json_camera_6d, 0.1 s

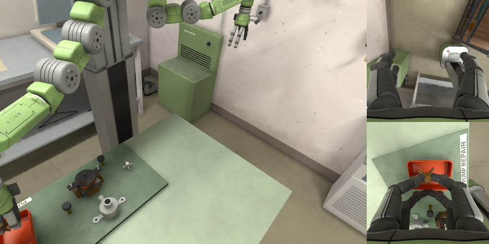R -479 280 615, -10 81 57, -56 -52 64, 7, tips 19 -12 145, 18 12 146, -18 5 143, -18 -5 143. L 307 -461 1265, -8 75 65, -52 53 -67, 126, tips 18 74 147, 18 -74 147, -18 -74 147, -18 74 147. Base. Camera 745, 8 -75 -65
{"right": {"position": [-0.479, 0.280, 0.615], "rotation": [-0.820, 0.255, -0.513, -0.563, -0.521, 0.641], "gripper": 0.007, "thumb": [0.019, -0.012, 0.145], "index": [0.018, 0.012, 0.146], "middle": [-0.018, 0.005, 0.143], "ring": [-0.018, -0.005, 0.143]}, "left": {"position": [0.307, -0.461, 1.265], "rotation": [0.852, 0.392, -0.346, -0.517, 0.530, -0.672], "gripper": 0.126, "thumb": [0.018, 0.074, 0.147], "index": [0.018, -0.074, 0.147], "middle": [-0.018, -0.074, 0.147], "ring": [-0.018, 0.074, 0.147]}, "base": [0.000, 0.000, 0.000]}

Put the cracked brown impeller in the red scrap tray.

{"right": {"position": [-0.481, 0.289, 0.619], "rotation": [-0.819, 0.249, -0.517, -0.564, -0.515, 0.645], "gripper": 0.000, "thumb": [0.019, 0.007, 0.135], "index": [0.018, -0.016, 0.130], "middle": [-0.018, -0.015, 0.131], "ring": [-0.018, 0.015, 0.131]}, "left": {"position": [0.307, -0.461, 1.266], "rotation": [0.852, 0.391, -0.347, -0.517, 0.530, -0.673], "gripper": 0.126, "thumb": [0.018, 0.074, 0.147], "index": [0.018, -0.074, 0.147], "middle": [-0.018, -0.074, 0.147], "ring": [-0.018, 0.074, 0.147]}, "base": [0.000, 0.000, 0.000]}
